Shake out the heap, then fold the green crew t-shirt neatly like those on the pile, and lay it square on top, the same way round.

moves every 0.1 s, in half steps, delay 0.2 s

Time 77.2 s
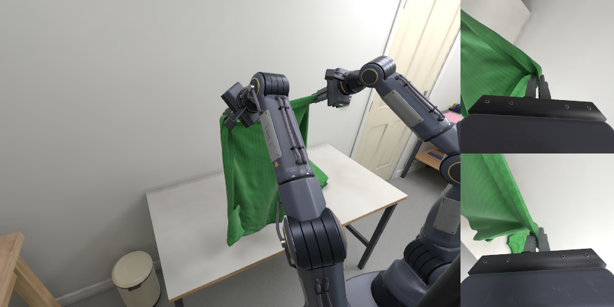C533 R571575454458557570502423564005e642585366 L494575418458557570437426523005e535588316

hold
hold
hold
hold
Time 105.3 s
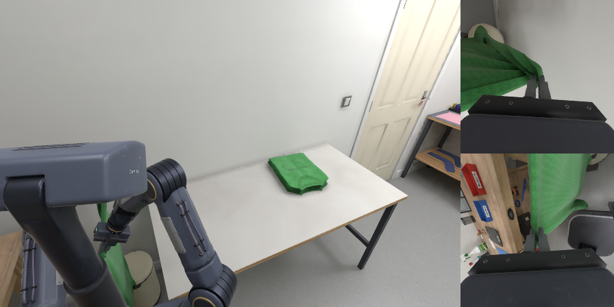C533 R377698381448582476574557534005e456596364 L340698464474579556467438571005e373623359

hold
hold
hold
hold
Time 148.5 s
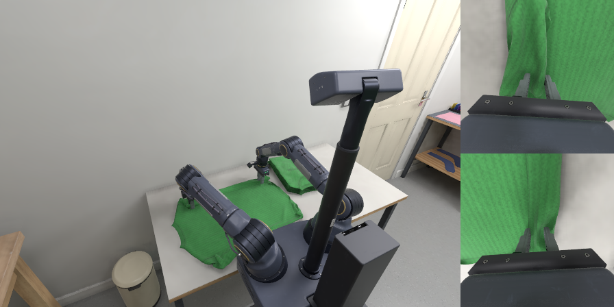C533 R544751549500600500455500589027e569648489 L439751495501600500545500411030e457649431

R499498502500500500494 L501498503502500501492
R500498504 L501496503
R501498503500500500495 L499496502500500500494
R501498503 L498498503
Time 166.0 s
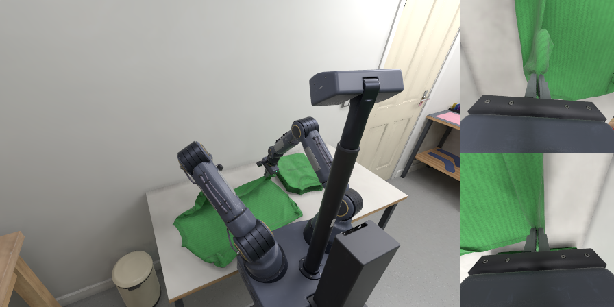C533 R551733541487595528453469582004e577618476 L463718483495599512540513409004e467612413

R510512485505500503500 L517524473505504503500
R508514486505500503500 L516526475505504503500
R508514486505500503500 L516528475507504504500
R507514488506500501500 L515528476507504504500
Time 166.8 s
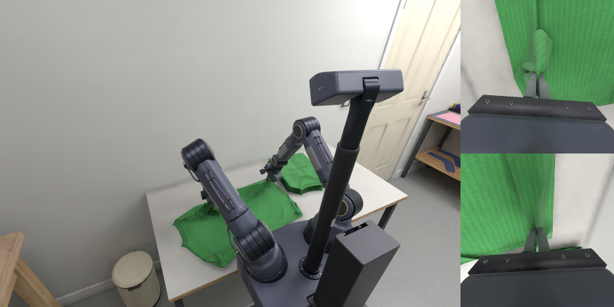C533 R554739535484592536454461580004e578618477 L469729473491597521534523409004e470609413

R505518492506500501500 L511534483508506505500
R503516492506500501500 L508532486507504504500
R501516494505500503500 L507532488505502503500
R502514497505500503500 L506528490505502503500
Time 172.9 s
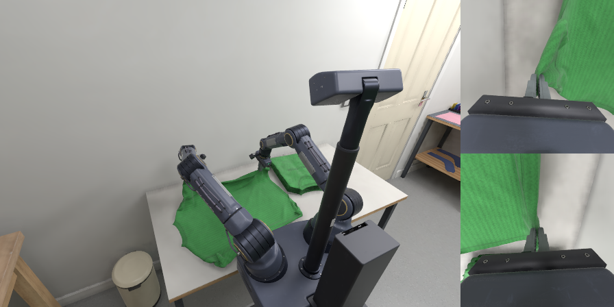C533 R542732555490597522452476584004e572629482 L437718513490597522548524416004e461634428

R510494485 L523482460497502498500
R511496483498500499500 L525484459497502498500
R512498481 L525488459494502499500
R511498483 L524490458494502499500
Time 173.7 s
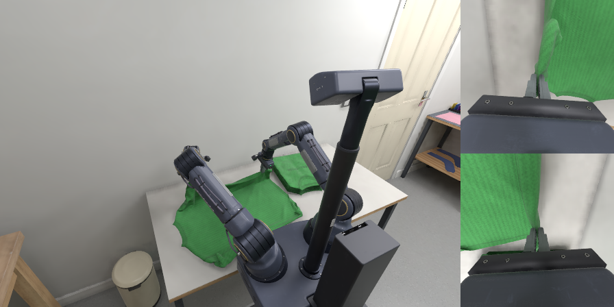C533 R546731549490597521452477585004e573624479 L445713498492598517546519413004e462621418

R511502483503500502500 L524502461502506501500
R511502483505500503500 L524506461502506501500e499484476
R512504481 L523508460501506503500e498486477
R512506481504500500500 L523508460501506503500
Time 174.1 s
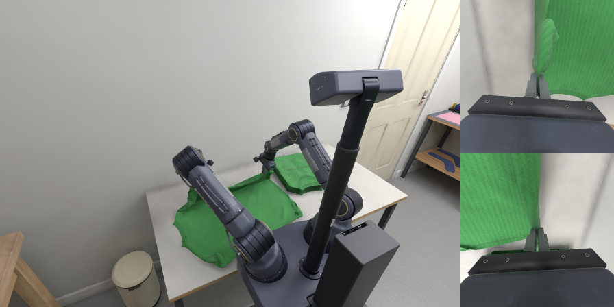C533 R548731546490597522452476584004e575621478 L450714490493598517543519412004e463616412

R512508481504500500500 L523510460502506501500
R512508481505500503500 L523512463502506501500
R509508482505500503500 L522514464502506504500
R511510483505500503500 L522518464502506504500
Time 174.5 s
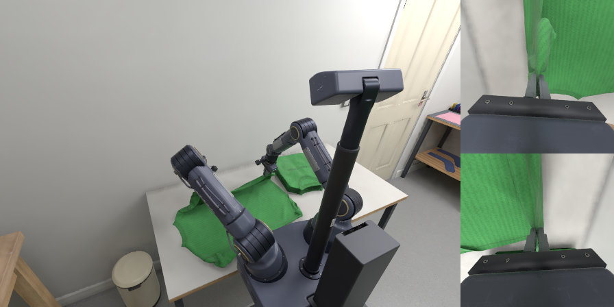C533 R550733542489596525452472583004e575619477 L454716482492598519539520410004e463612407

R511512483506500501500 L521522466505506503500
R511514483506500501500 L520524468505504503500
R510514485505500503500 L519526469505504503500
R510514485507500504500 L518528471505506503500
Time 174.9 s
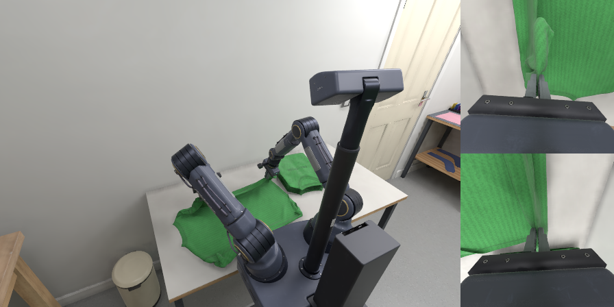C533 R552735539487595529453468582004e577618476 L459720475491597521534523409004e464609405

R510516485507500504500 L517532473504506505500
R508516486508500503500 L516532475504506505500
R506518490506500501500 L513536475504504505500
R505518492505500503500 L511536479505504503500
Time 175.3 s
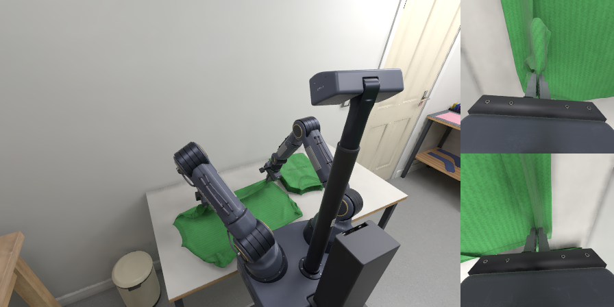C533 R553739536484593534454463581004e578618477 L462726469489596525531527409004e467608406

R504514493505500503500 L511530483505504503500
R506512494505500503500 L507522488505504503500e538498540
R501508494 L505516492504502505500e533502535
R502508497503500502500 L506520490502502504500e511510524
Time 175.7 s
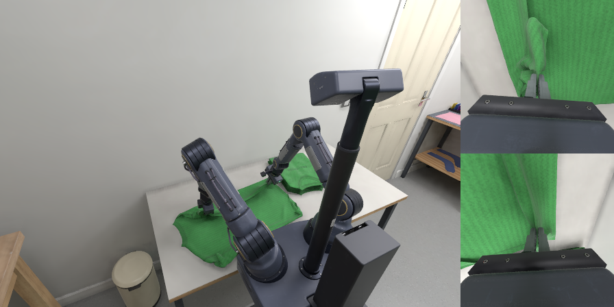C533 R554742534483591537454459579004e579619479 L464734465487595529527531409004e472608413

R503512495506500501500 L510530485503504502500e453532496
R503514495508500503500 L508536486505504503500e418548477
R500512496 L504530493507502504500
R501510498503500502500 L505522496505502503500
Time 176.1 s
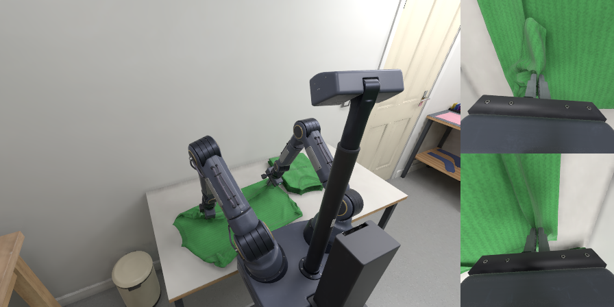C533 R555745534482590540455456578004e580621480 L466739463486594530524533409004e473610417

L504510498
hold
hold
hold
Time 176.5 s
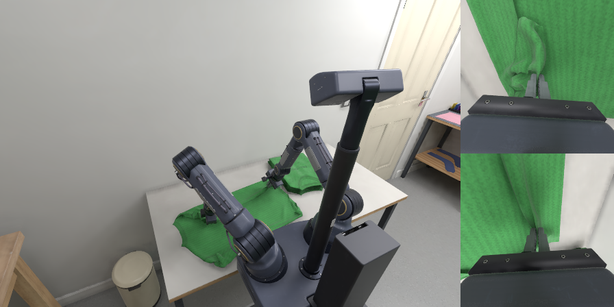C533 R555747533481588543456453577004e580623482 L467744462485593534522536410004e462618414

hold
R501498498500500500514 L500504500502500501515
R501498498500500500529 L500508500502500501529
R501496498 L501510498
R501494498502500501535 L503506499500500500532
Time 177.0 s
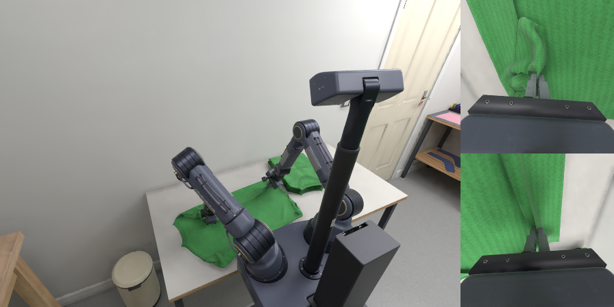C533 R555747533481588542456454577004e580622482 L467745462484593534522537410004e461618413

R501492498
R501492498500500500511 L501494498500500500509
R501488498 L501490498
R501486498 L501486498
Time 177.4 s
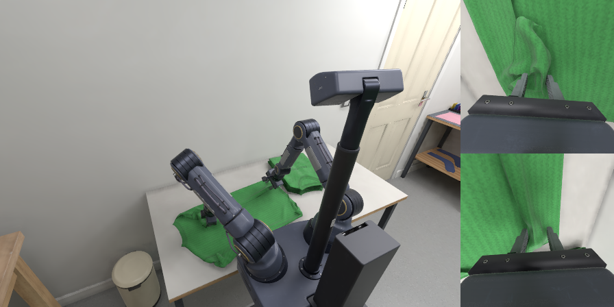C533 R555746533480588543456453576044e580622481 L467746462484593534522537410045e460620414

R501490498
hold
hold
L501498498
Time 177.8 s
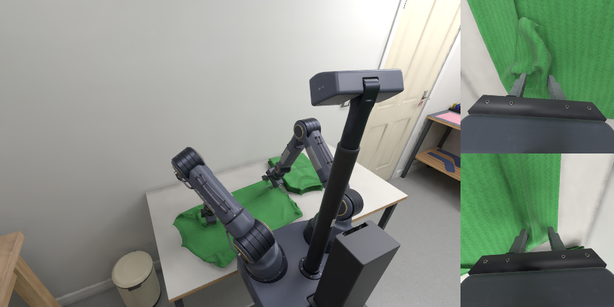C533 R555744533481588543456453577044e580620480 L467744462484593534522537410045e461618413

hold
R502492497498500499504 L500488496498498499500
R505480492494500499500 L498472492494494494500
R507472488494502499500 L497462489491490492505e576446519
R509474489494502499500 L500464493493490493500e581452525
R506480490494502499500 L497470501496492495500e555468513
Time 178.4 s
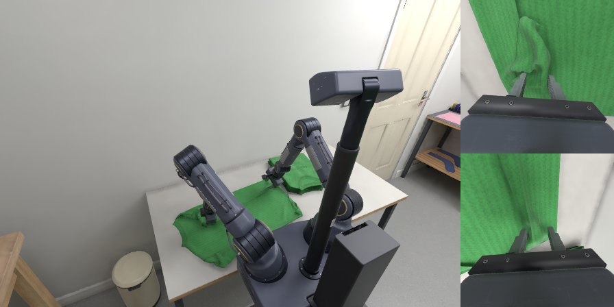C533 R555743533481589541455455577044e581619479 L466742461485594532525535409045e465614414

R505484492494502499500 L496476502498492496500
R504482490494502499500 L497476498496492495504
R505482489494502499500 L497476493494492494497
R506482490494502499503 L500474493494490494500
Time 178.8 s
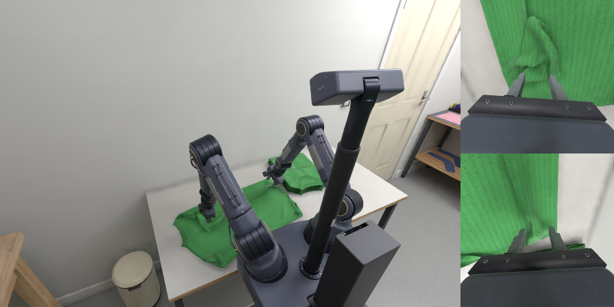C533 R556738531483591537456459580048e581615476 L466735461487595528532530410050e475607415

R512476489490506496500 L497466493493484493500
R516466486486508496500e489478472 L493456496489476491500
R518462483484508495500e489478472 L490454496487470490500
R518466486484508495496 L490458496487470490500
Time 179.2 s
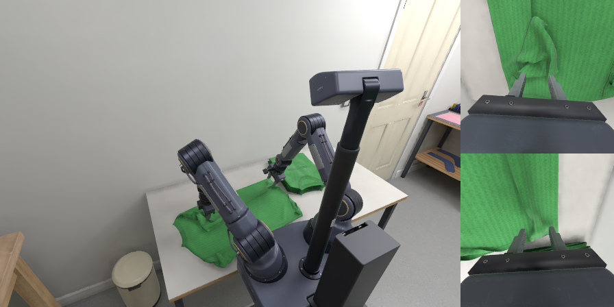C533 R558734529485593533457464583048e582612473 L465729460490597522540525412047e469606405

R521470489484508495500 L492462497489470491505
R522472490484510495500 L492466497490468489503
R521478489486510496500 L496472500490470489500
R519480488486508496500 L497478498487470490500
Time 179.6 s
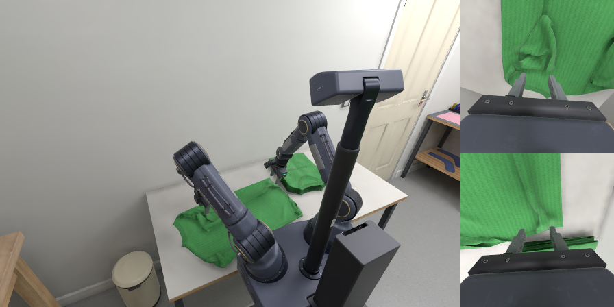C533 R561727526490597523462475589047e581607468 L462720460493599512560514421047e468604400

R516484489488508497500 L498486496491468492500
R512486491490508496500 L498490496496466495500
R511488490492508497500 L498492496498466499500
R511488490494508499500 L499492497498466499500
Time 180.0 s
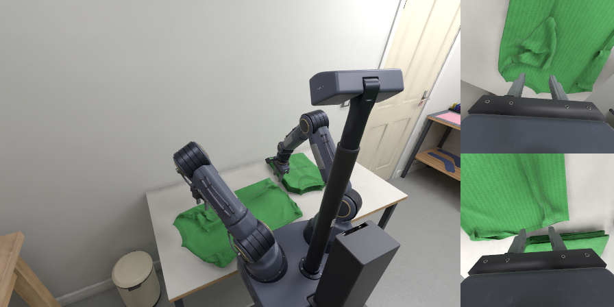C533 R565723524494599513467485593047e581606466 L461716460499600504577504436050e468604399

R511488490494508499500 L499494497498466499500
R510488492495508497500 L499494497498466499500
R510490492495508497500 L499494497500466500500
R510492492494508499500 L499494497500466500500
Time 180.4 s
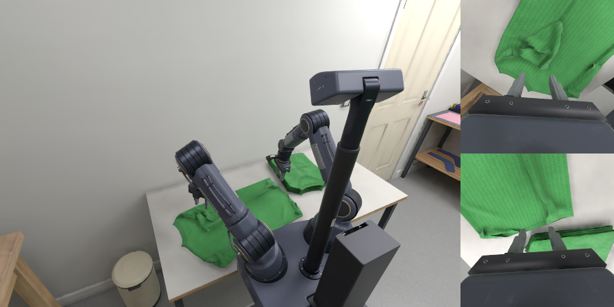C533 R567721522496600509472491596047e581605465 L461715459499600502590502457050e469603400

R508492491494506499500 L499496497498466499500
R507492493494506499500 L499496497498466499500
R507494493494508499500 L499496497498466499500
R506496494495508497500 L501496498500468500500
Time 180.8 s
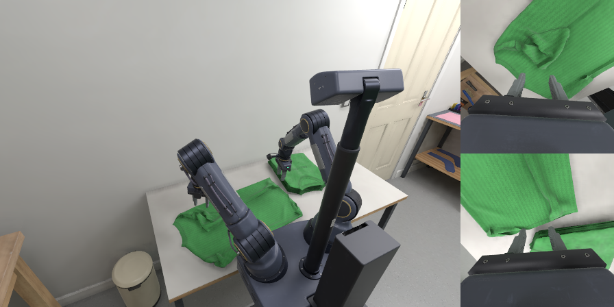C533 R569719521498600505477495597047e581604464 L460714459499600501598501481050e471603401

R504498493497506498500 L503498499500474500500
R503498495497504498500 L502500497500480500500
hold
L501498498500496500500
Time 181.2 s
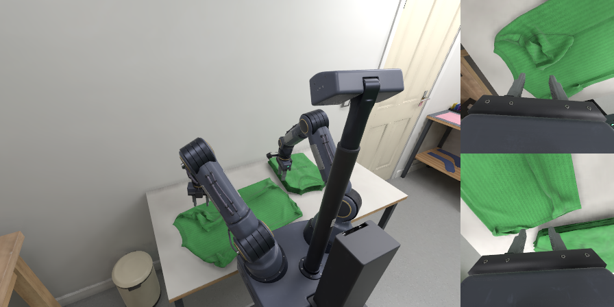C533 R570718520500600501482499598047e580604464 L460713459500600500600500503050e472602401

hold
hold
B499500500
B492500500
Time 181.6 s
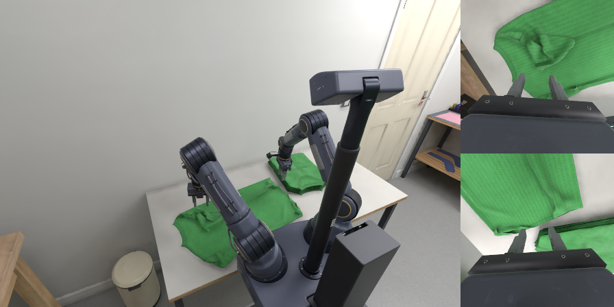C533 R570718520500600500483500599047e580605464 L460714459500600500600500508050e472602402

B479500500
B464500501
B451501501
B443501501
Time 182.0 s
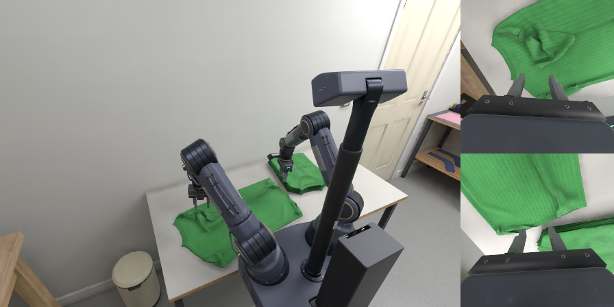C533 R572719515501600500483500599047e582605461 L462714454500600500600500508050e474602398

B439501500
B442500501
B446500501
B455500501
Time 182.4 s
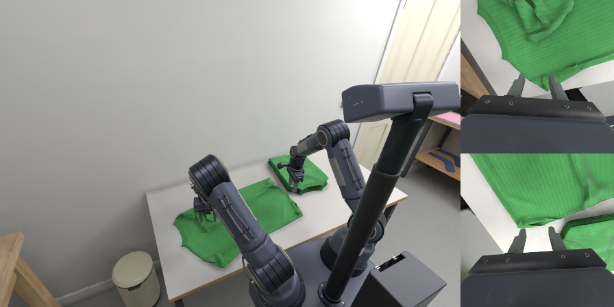C533 R581718493500600500483500599047e591604440 L472713431500600500600500508050e483602377

B468501500
B484500500
hold
hold
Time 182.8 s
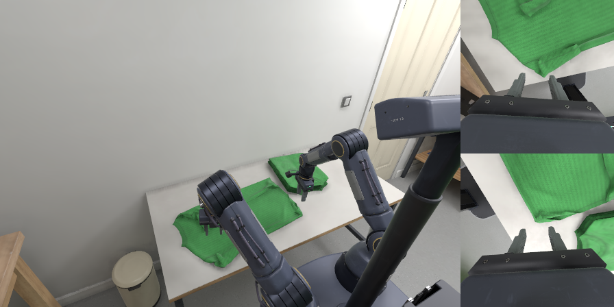C533 R588718477500600500483500598047e598605424 L479713416500600500600500509050e491602361

hold
hold
R502508497500496500500 L504510493500494500500
R502522501500492500504 L505526496500488500500
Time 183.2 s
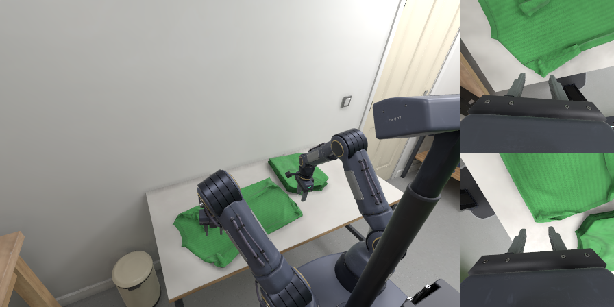C533 R588719478500600500483500598047e599605423 L479714417500600500600500509050e491602360

R504536505500486500500 L505544496500482500500
R504544505500482500500 L507554493500476500500
R504548505502480501500 L508560491500472500500
R503548507502480501500 L508560491502472501500
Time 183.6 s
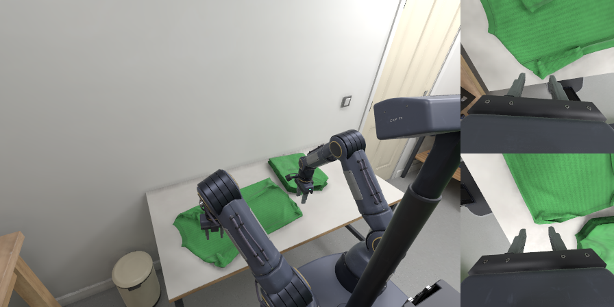C533 R588724479501600500475500597047e598607425 L479720416500600500598500518050e491604362

R504548505500480500500 L508560491500472500500
R504548505499480502500 L508558491500474500500
R502540504501484503500 L506548494500478500500
R503528502502488501500 L506534494502484501500
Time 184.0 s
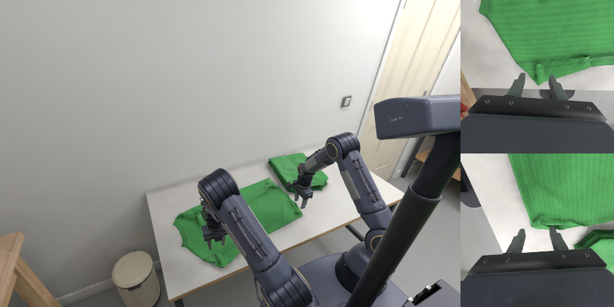C533 R589734480500600500462500592051e598613432 L481733414500600500593500538050e490609370

R502514501502494501503 L504518498
R501504498500498500500
L501498498500500500500
hold
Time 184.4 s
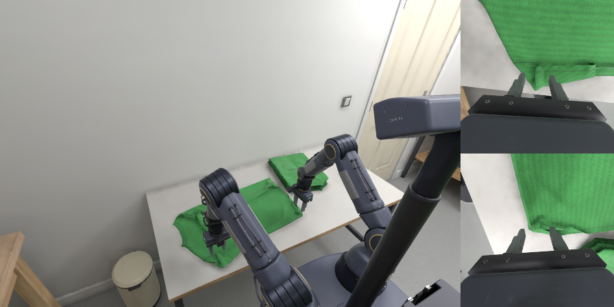C533 R589740481499600500455499589051e599617436 L482740414500600500589500546050e490612376

R501498498500500500496
hold
hold
R504504498500500500506 L501504498
R505508496 L502510501500500500503
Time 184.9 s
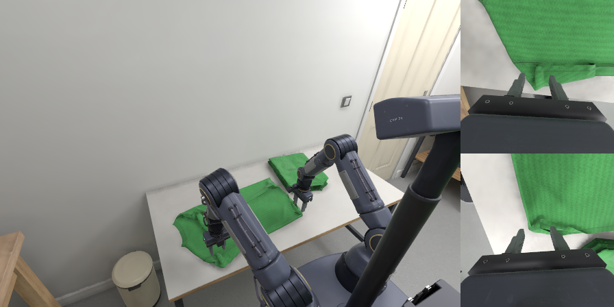C533 R589740481500600500455500589054e599617436 L482740414500600500589500546050e489612376

R509516494 L502516501
R509522494500500500497 L502520501500500500497
R508524495e492518509 L502524501
R505524496 L502526501
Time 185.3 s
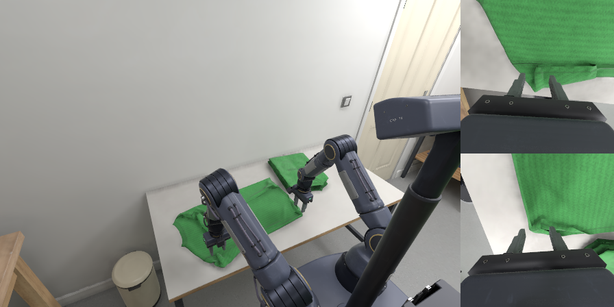C533 R590742480500600500455500589050e599618437 L482742414500600500589500546050e489614377

R502524497 L501526498
R501524498 L501526498
R501518498 L501520498
R501512498 L501514498
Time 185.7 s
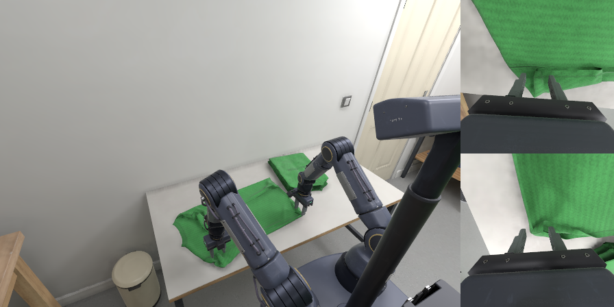C533 R591747480500600500455500589047e598621439 L482747414500600500589500546047e488618381

R501506498
hold
hold
hold
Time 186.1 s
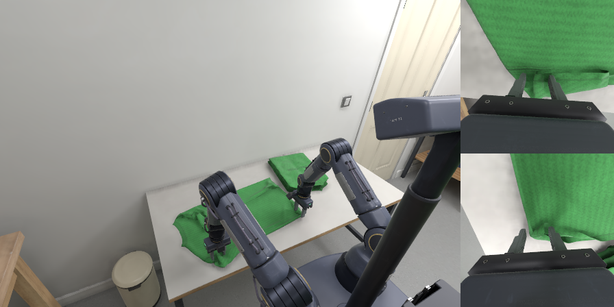C533 R591750480500600500455500589047e598624440 L482751414500600500589500546047e488620383

R501498498500500500493 L501498498500500500493
hold
hold
L501500498500500500504
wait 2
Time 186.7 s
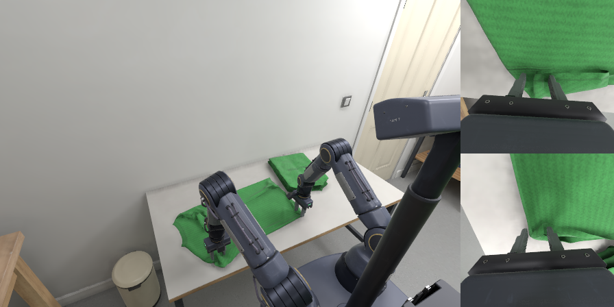C533 R591750480500600500455500589040e598624440 L482751414500600500589500546047e488620383

R501500498502500501494 L501498498500500500493
L503498499
hold
hold
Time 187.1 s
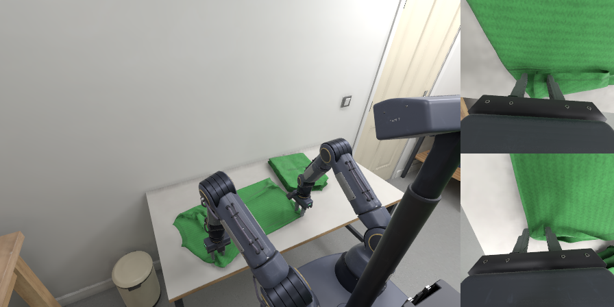C533 R591750480500600500455500589034e598624440 L482751414500600500589500546041e488620383

hold
hold
L501498498500500500497
hold
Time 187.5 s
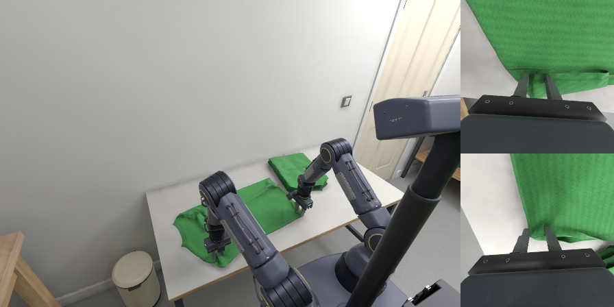C533 R591750480499600500455499589034e598624440 L482751414500600500589500546034e488620383

R501498498500500500493 L500498500502500501496
hold
L503498499
hold
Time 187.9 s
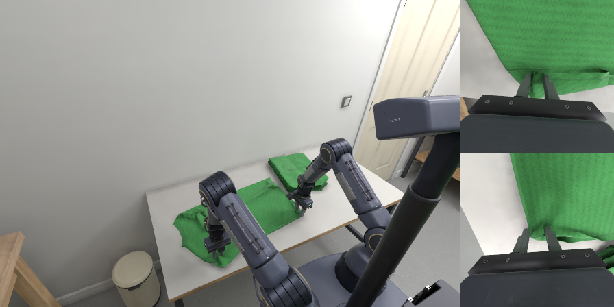C533 R591750480500600500455499589034e598624440 L482751415500600500589500546027e488620383

hold
R500498500500500500493 L501500498500500500493
hold
hold
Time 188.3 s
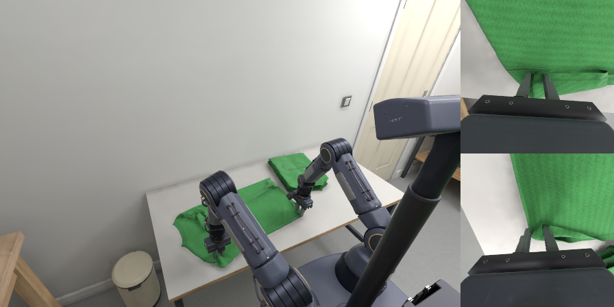C533 R591750480500600500455499589027e598624440 L482750415500600500589500546027e488620383

L503498499
R501500498500500500494 L503498499500500500494
hold
hold
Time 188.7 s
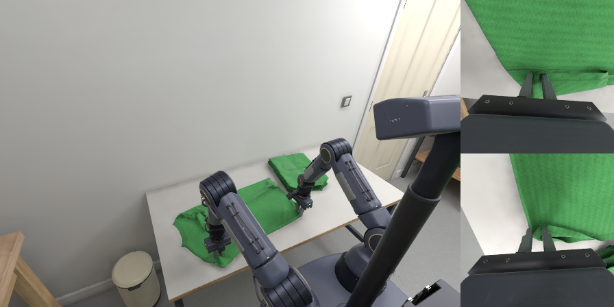C533 R590750480500600500455500589014e598624440 L482751415500600500589500546014e488620383

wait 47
R503498499500500500495 L501498498500500500495
L503498499
hold
hold
R501498498500500500497
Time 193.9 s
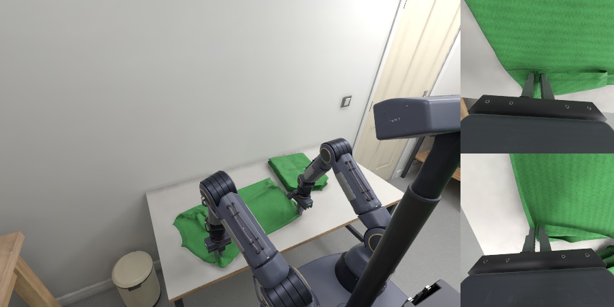C533 R591750480500600500455500589007e598624440 L483750415500600500589500546014e488620383

L501500498500500500497
R500500500500500500506
L501498498500500500506
L501498498
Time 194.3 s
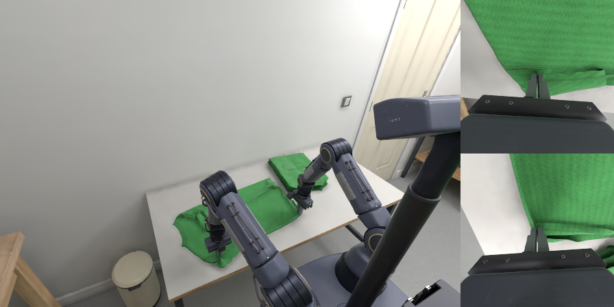C533 R591750480500600500455500589003e598624440 L483751415500600500589500546003e488620383

hold
R501498498500500500495 L501500498500500500495
hold
L503498499
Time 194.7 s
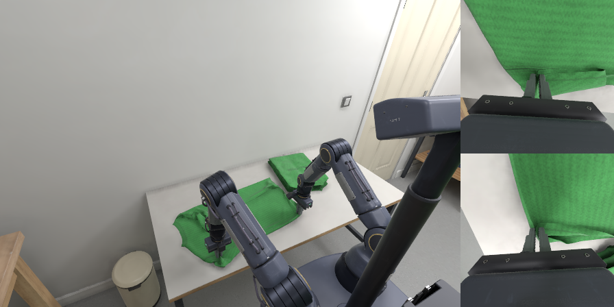C533 R591750480500600500455500589008e598624441 L483751415500600500589500546008e488620383

hold
hold
hold
hold
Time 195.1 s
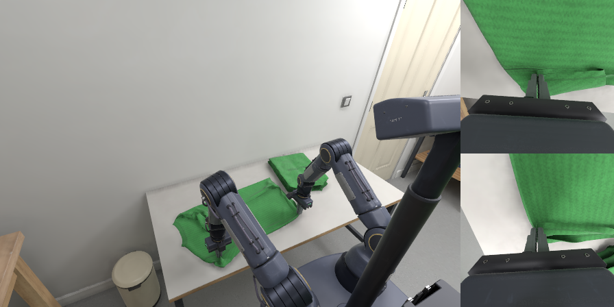C533 R591750480500600500455500589003e598624441 L483751415500600500589500546003e488620383

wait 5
R507488497 L502484497
R513478494 L503468495
R516470493 L503458495
R516472493 L503460495
R518472494 L502458497
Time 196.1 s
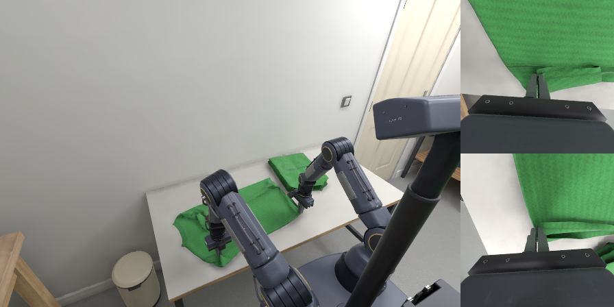C533 R592747480500600500455500589003e599622440 L483747415500600500589500546003e489618381

R515476495 L503462495
R509484496 L503476495
hold
hold
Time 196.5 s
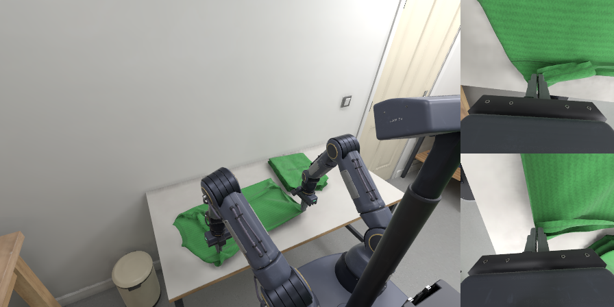C533 R595742479500600500455500589003e602618437 L483739414500600500589500546003e491612376

hold
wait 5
R500496500 L504490500
R500494504 L506480501
R497490508 L511466502
